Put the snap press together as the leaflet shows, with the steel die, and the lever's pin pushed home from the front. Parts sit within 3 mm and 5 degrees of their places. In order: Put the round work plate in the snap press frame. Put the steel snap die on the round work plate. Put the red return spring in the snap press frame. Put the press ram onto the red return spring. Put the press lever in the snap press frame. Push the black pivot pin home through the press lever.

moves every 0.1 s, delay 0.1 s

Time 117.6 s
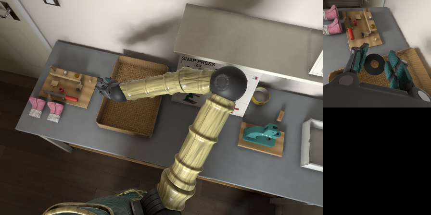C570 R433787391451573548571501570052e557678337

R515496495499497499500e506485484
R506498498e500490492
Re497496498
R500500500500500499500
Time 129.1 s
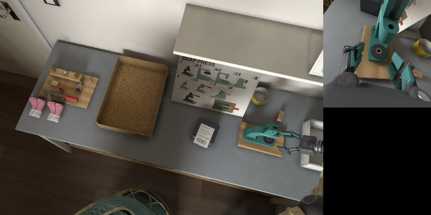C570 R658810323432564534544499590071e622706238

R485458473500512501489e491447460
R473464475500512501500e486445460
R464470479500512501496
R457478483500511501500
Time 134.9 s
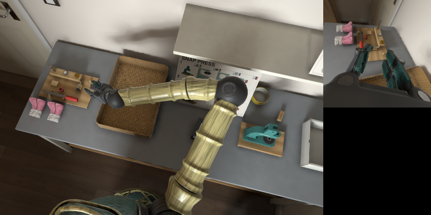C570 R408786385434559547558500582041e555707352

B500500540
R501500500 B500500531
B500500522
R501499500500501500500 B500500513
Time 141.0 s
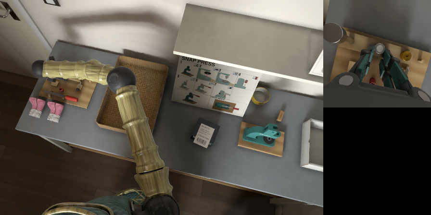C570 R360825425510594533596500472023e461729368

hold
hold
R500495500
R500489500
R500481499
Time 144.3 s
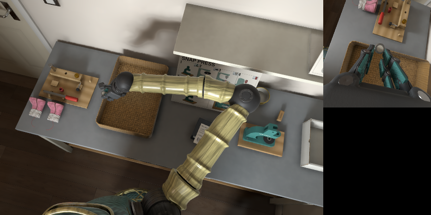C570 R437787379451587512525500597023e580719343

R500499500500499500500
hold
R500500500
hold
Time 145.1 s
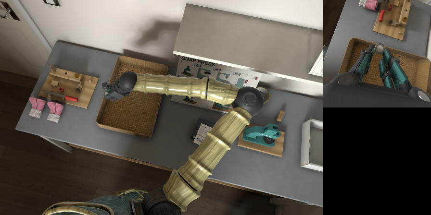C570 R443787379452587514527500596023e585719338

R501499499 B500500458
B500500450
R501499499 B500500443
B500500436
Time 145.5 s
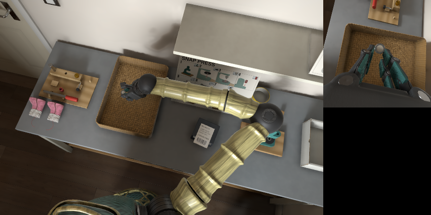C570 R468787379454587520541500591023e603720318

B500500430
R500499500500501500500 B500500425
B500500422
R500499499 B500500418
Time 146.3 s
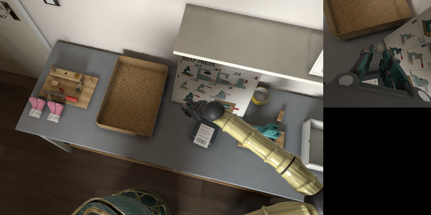C570 R543787355468586539578500563023e636720239

B500500424
B500500429
B500500435
R498500501 B500500442
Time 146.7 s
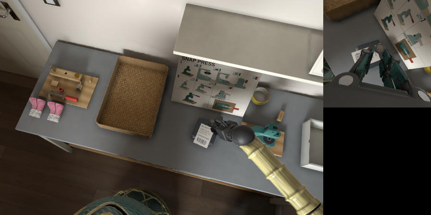C570 R572787332477586545590500545023e638720200

B500500450
B500500457
B500500466
R499500501 B500500475
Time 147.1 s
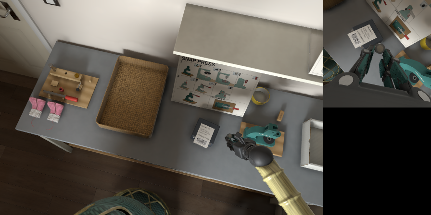C570 R587787316483586547595500532023e635720176

R499500502 B500500486
R498500502
hold
R499499501
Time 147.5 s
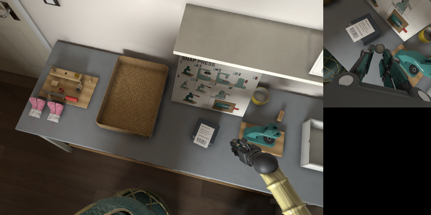C570 R589787313485587548595500530023e634719172

hold
R500499500500499500500
hold
hold
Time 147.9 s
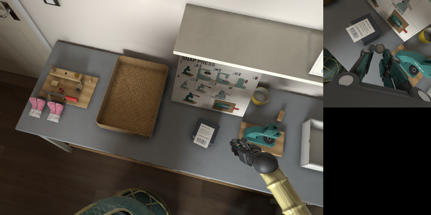C570 R589787313484587547595500531023e634719173

hold
R505501500500498500500
R512504499499496500500
R523508498498493499500
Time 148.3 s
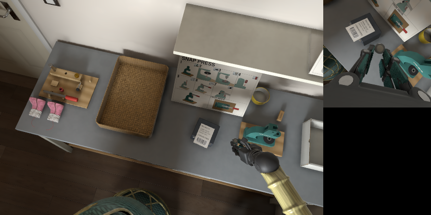C570 R592787313483587546594500534023e635720172

R533512497498490499500
R543515496498486498500
R549516496497484498500
R552517496497484498500
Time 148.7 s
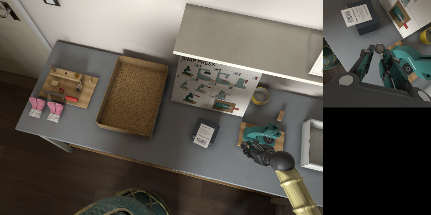C570 R609793311476589539586500551023e636726170

R551518496498484497500
R551518496498484497500
R551517496498484497500
R551517499498484497500
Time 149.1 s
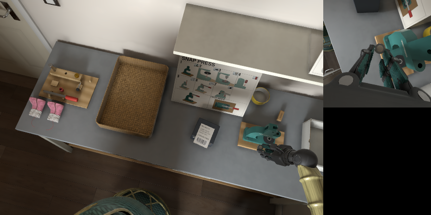C570 R632801309470590530571500571023e637730173

R551518503498483497500
R550518510498483496500
R548518516498484496500
R545517524498485496500
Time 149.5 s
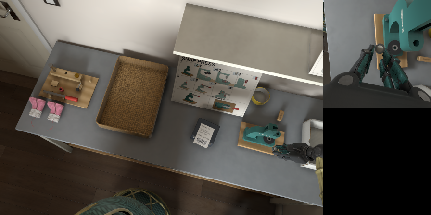C570 R653809312466592520551500586023e638733188

R538516529499486495500
R522516532499488495500
R504515530499491496500
R492510521
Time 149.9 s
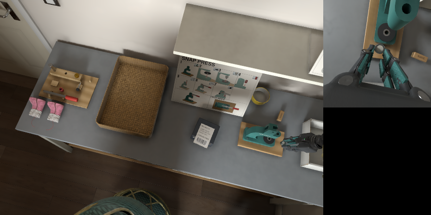C570 R664816324467594512535500594023e638737208

R488505511
R491501503501500499500
R496500501
hold
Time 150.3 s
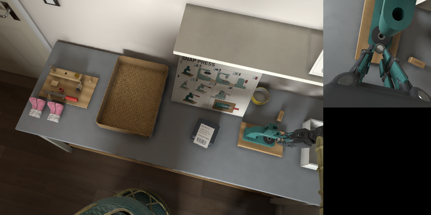C570 R661818327469594512534499594023e637737210

hold
hold
hold
R499498500
R500498499
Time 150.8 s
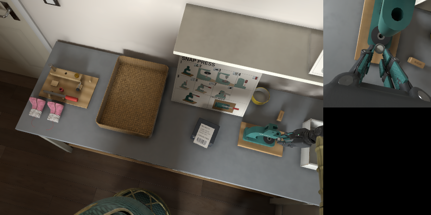C570 R661818327469594512534499594023e637737210

hold
hold
hold
R495500502
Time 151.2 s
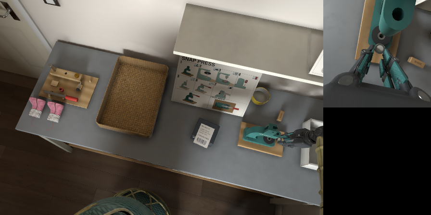C570 R661817327469594512534499594023e637737210

R490500503
R483500506499499500500
R479500507499499501500
R481501506
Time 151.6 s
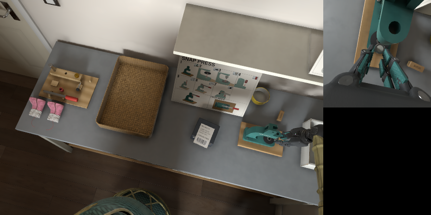C570 R655818329468594511533500594023e637736211

R488502504
R494501502
hold
hold
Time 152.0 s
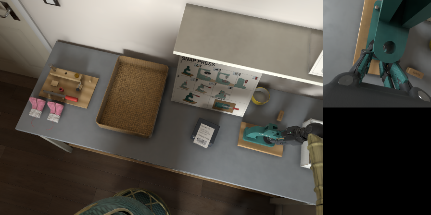C570 R652819330468594511533500594024e637736211

R499502500
R499505500
R499508500
R500508500
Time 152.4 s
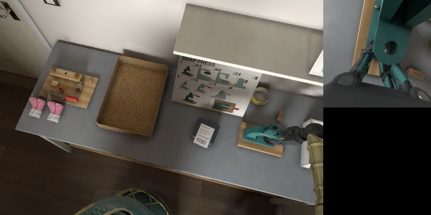C570 R652821330468594511533501594023e637737212

hold
R499501500501501499500
R499499500
R499499500500500500500
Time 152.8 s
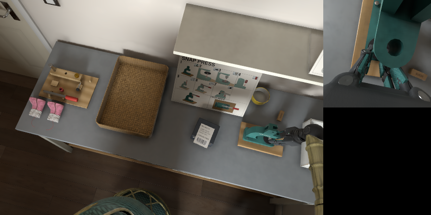C570 R652822330469594512534499594023e637738211

hold
hold
R500499500500500500512
hold
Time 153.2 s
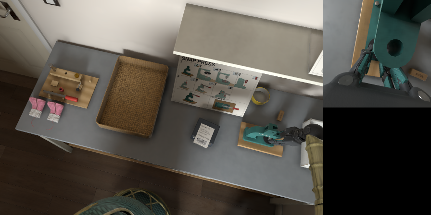C570 R652822330468594511534500594027e637738212

hold
hold
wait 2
R504499498
R510498496
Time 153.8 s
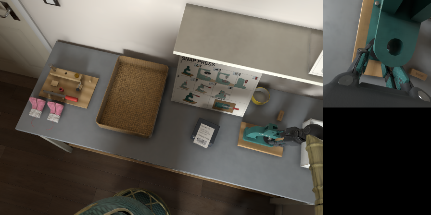C570 R652822330468594511534500594036e637738211

R516497495
R519497493
R522496489
R520493483500502500500
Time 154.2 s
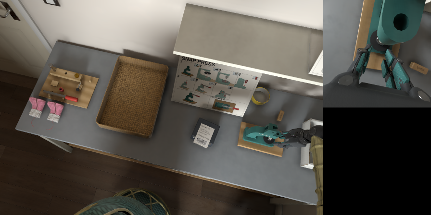C570 R660821327468594511534500594036e638738210

R503490473501506501500
R482487465501509502500
R465485467501511502500
R454483476501512503500
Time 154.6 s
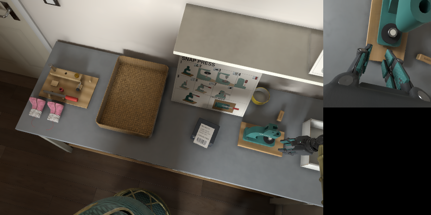C570 R658817315468593516543499590036e639736192

R449483489501513503500
R448482498501514503497
R447480505501513503497
R448480510501512503500
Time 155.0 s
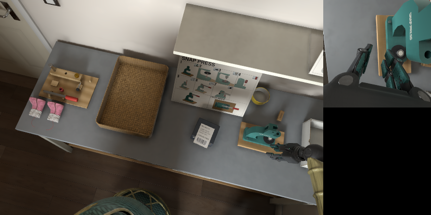C570 R637810311469592524560499580033e638731180

R448482513502512503500
R448483514502512503500e499493501
R448482514502512503500
R450482515501511502500
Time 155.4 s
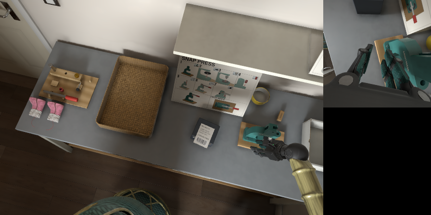C570 R615802317471590532573499568033e637727181

R450481516502511502500
R449481516502511502500
R449481515502512502500
R451482516502511502500
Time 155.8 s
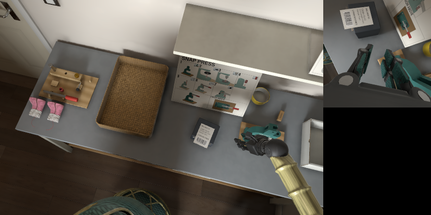C570 R594794324476589539584500554033e636718188

R456483515503510502500
R462486513503509502500
R473490509502506501500
R484494506501503501500
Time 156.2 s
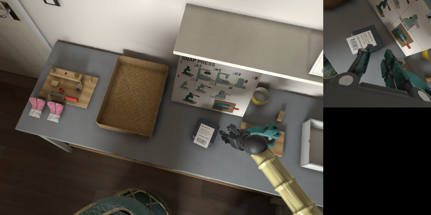C570 R576788330480587545591500541033e633710196

R493497503
hold
R500500500500500500500
hold
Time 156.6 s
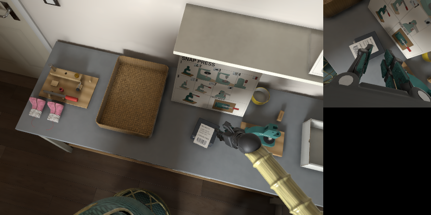C570 R574787331480587546592500540033e632709197

hold
B500500505
B500500513
B500500523
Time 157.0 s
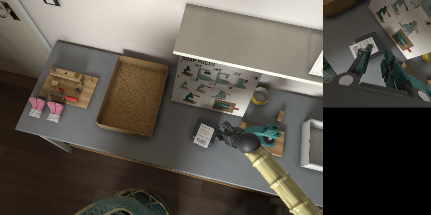C570 R572787333479587546591500541033e633709200

R498500501 B500500533
B500500542
R498500501 B500500550
R499500501 B500500558
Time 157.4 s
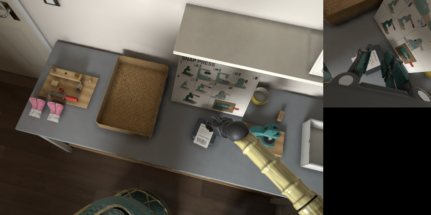C570 R553787348473587542584500554033e632709222

B500500564
R499499501 B500500570
B500500575
R498500500 B500500579
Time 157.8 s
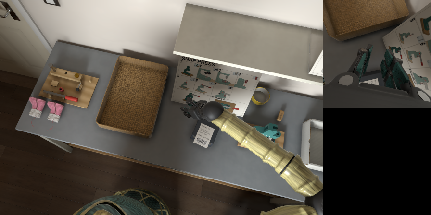C570 R526786364466587536573500568033e626709259

B500500581
B500500583
B500500582
B500500581
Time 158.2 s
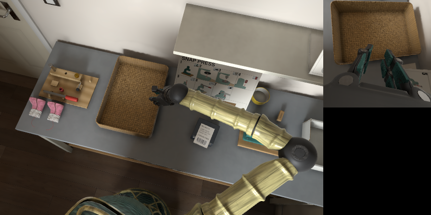C570 R486787377458587527554500584033e609709299

B500500579
B500500576
B500500570
B500500565
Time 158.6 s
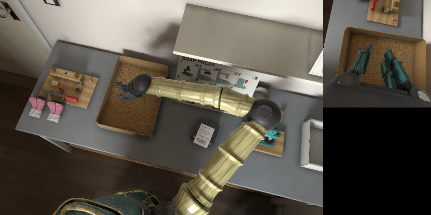C570 R447787380453587517534500594033e585709331

R500499500 B500500558
R501499500 B500500551
B500500542
B500500533
